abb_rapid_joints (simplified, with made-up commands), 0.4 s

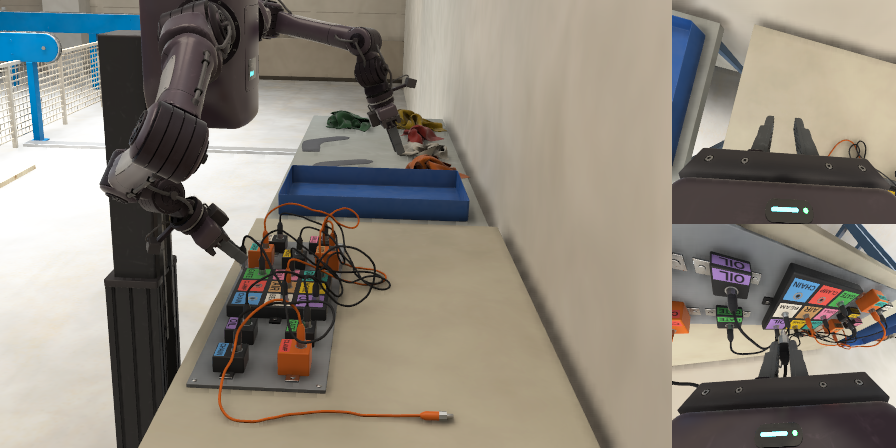R joints 18 68 -140 134 71 -10 25, 124 -140 151, 57 45 -69, -48 86 16, 13. L joints 112 93 -122 117 -62 -17 -60, 440 423 252, 37 6 -93, 17 -98 0, 28. Torso joints 927. Base. Camera 385 -1541 670, -5 95 -31, 100 6 2
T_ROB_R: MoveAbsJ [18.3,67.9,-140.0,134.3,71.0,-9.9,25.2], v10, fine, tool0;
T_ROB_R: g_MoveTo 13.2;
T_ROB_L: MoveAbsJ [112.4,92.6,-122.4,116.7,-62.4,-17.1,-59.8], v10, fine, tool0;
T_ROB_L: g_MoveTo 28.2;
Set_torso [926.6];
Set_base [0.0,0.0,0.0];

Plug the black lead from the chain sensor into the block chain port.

T_ROB_R: MoveAbsJ [-6.0,50.9,-116.3,128.5,83.7,-19.2,10.4], v300, fine, tool0;
T_ROB_R: g_MoveTo 0.0;
T_ROB_L: MoveAbsJ [112.5,92.6,-122.3,116.8,-62.5,-17.1,-59.8], v10, fine, tool0;
Set_torso [925.7];
Set_base [0.1,0.0,0.0];
